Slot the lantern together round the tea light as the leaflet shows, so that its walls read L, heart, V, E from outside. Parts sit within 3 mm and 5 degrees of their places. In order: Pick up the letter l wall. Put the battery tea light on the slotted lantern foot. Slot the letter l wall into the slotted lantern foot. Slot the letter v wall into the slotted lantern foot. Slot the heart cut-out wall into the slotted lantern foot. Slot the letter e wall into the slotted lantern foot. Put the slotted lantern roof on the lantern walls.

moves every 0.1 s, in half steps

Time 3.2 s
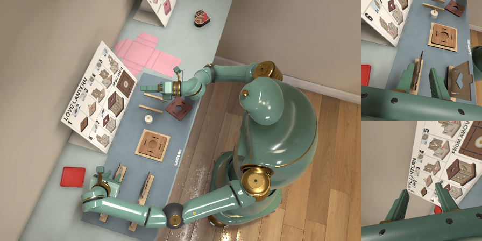C564 R471814436403524507525584548054e550847481 L447839351520572567596500472032e507810304

R527608474580470439500
R535606476577462443500
R543606477577456447500
R540606479570454451500
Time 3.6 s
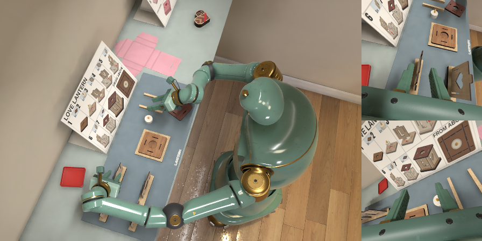C564 R479838430419559506527528592054e548844483 L447839351520572567596500472032e507810304

R530606481561454454500
R510588488542466467500
R487560496517486487500
R482534501
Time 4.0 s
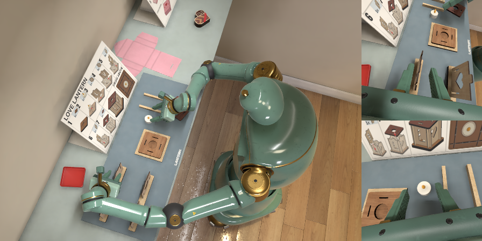C564 R479855429431572509511499599054e548843483 L447839351520572567596500472032e507810304

R492512501498500500500
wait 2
R500498500
hold
L502498500
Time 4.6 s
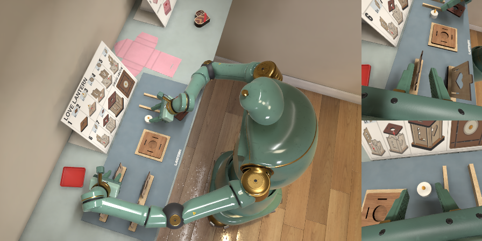C564 R479856429431572508511500599054e548843483 L447839351520572567596500472032e507810304

L502496500
hold
L502498500
hold
hold
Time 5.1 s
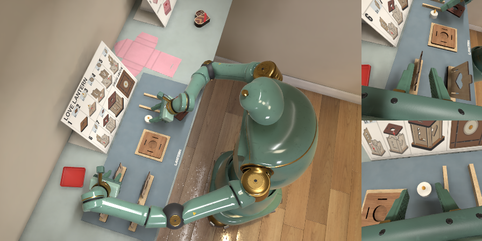C564 R479856429431572508511500599054e548843483 L447838351520572567596500472032e507810304

R491516503502500500500 L501514504
R481532503 L501530508
R477540504500500498500 L500540510500500498500
R479538502 L500544510
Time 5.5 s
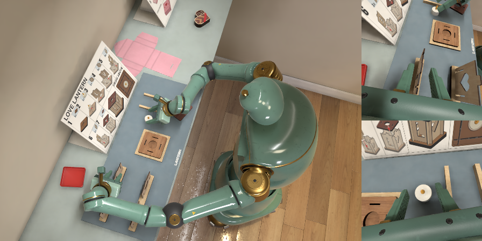C564 R474863429432572509512499599054e549844483 L447845353520571567596500472032e507813305

R487532502 L503536509
R494522501 L503526507
R498512502 L504512503
L502504500
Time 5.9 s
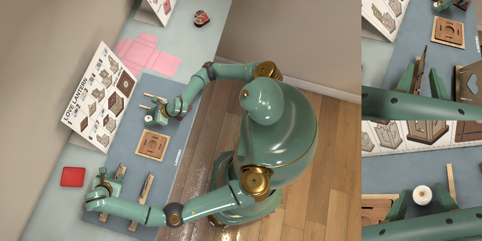C564 R473867430432572509511499599054e549845483 L447851354520571567596499472032e507816306

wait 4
R502498498
R502496498
hold
hold
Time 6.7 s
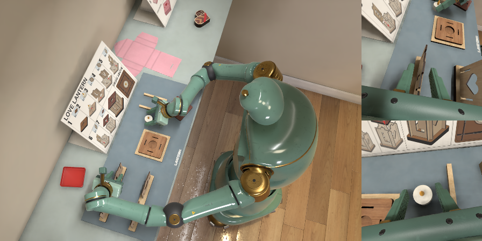C564 R473867430431572508511499599054e549845483 L447851354520571567596500472032e507816306

hold
R502500500502500500476 L502498500500502500468
hold
R500498500500500500500 L500498500500500500500
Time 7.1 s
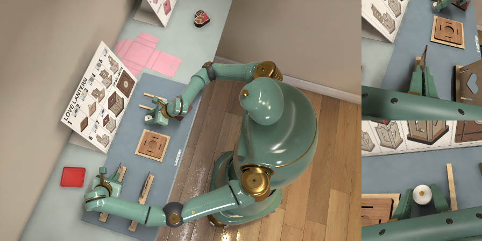C564 R473867430431572509511498599036e549845483 L447850354521571567596500471003e507816306

R500498500
R500488498 L502500500
R503470496500500500493
R506462479
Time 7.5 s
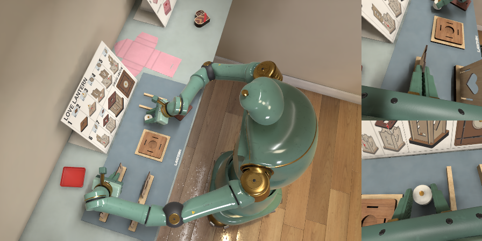C564 R473863429431572509511499599036e548844482 L447850354520571567596500471003e507816306

R511468451
R516478422
R519490402
R520496400
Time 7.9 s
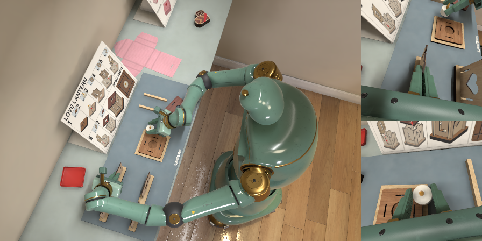C564 R476860410432572509511498599036e543844469 L447850354520571567596500471003e507816306

R520498408
R517504430
R510514457
R505514481
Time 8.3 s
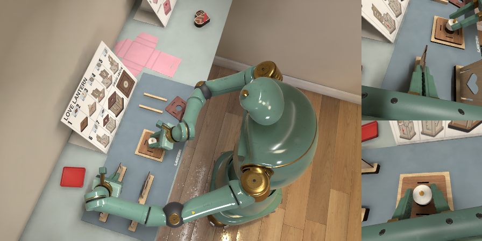C564 R479862397432572509512498599036e541846456 L447850354520571567596500471003e507816306

R503506494
hold
R500500500
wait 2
R502506500
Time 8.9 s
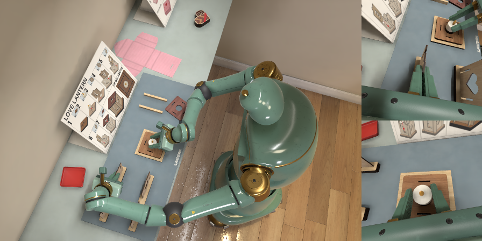C564 R479862397432572509511498599036e541846455 L447850354520571567596500471003e507816306

R502512500
R502516500
R502514500
R502508500
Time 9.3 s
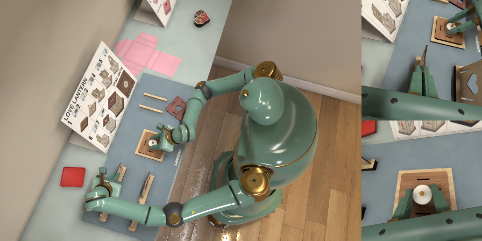C564 R479865397431572509511498599036e542847456 L447850354520571567596500471003e507816306

hold
hold
R500498500500500500518
hold
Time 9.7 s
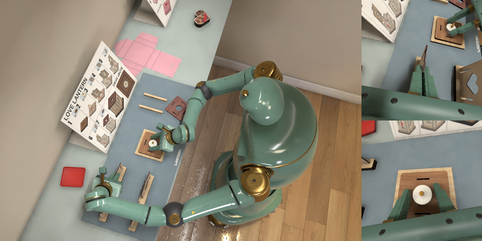C564 R479866397432572509511498599055e542847456 L447850354520571567596500471003e507816306

hold
hold
R502496498
R508480499
R518462503 L502496498
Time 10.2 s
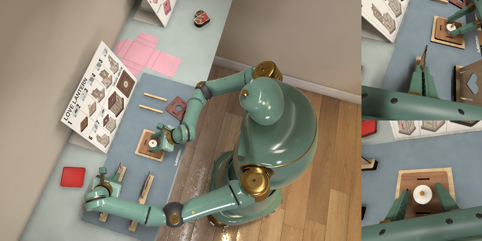C564 R480864397432572509511498599054e542847456 L447850354520571567596500471003e507816306

R527456519500506500500 L502476500
R536458537500514500500 L504452503
R545472565500522502500e542550493 L516438513
R551490590500530502500e567572490 L534440528502500502500
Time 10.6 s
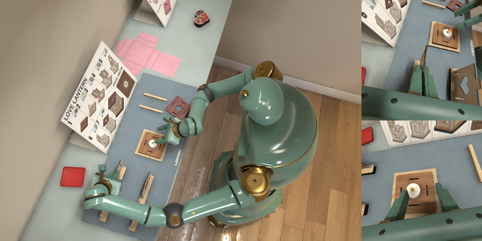C564 R488856405432572514520499598054e546853455 L448842355520572567596500471003e507813304

R553496603500534500500e597588458 L558460551e522538467
R554498607502536500500e614586431 L581482571502500502500
R558502610504538501500e607566436 L594492580504500503500
R560504610504536501500e587542457 L597496582504502503500
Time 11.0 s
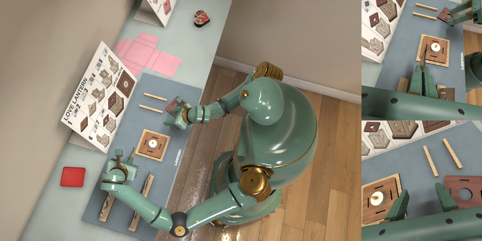C564 R500856427437572530543500590054e568870445 L464837369518572567596502472003e513824298

R555502599502532498500 L597498584504502503500
R548500584502528498500 L597498584504500503500
R536500561504522501500e533510488 L592502579504500503500
R525500541502516500500e524506488 L579508569502502502500
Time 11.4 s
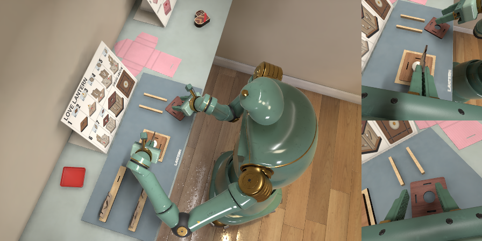C564 R510856445444572542560499580054e579874441 L485837387516571568596506472003e516834301

R513500521e511502494 L551522544
R505500507502504500500 L525532521
L509522506502500500500
hold
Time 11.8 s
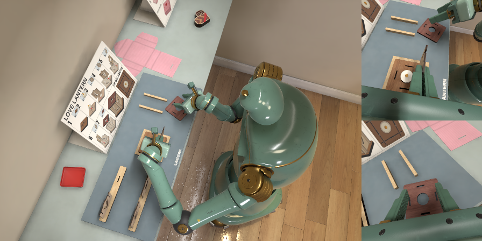C564 R512856448446571545563499578054e581875440 L492842393516571568596506471003e518839303

L502500500
hold
hold
hold
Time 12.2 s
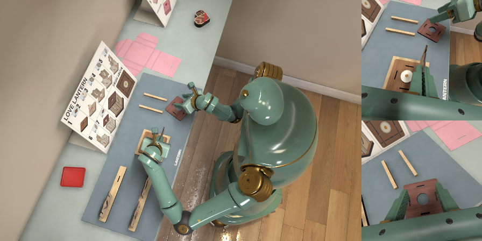C564 R512856448446571545563499578054e581875440 L492842393516571569596507471003e518839303

L502512498
L503524496
L503524496
L502516498
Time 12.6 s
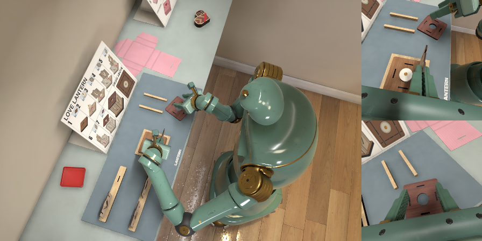C564 R512856448446571545563499578054e581875440 L492846392516571569596506471003e520841302

L502512500
L502508500
L504504499
L507504497
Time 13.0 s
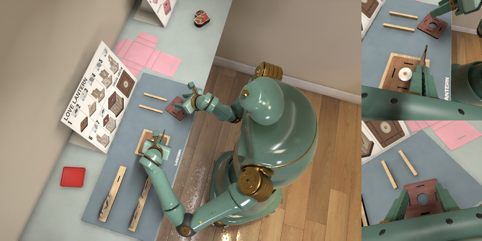C564 R512856448446571545563499578054e581875440 L493848392515571569596508472003e520842301

L509504497
L509504497
L509504497
L509502497
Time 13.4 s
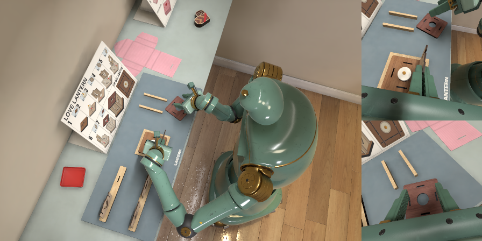C564 R511856448446571545563499578054e581875440 L494848392514571569596508472003e521842300

L504502501497502493500
L498504502497502491500
L495504503497500491500
L496502501497500493500
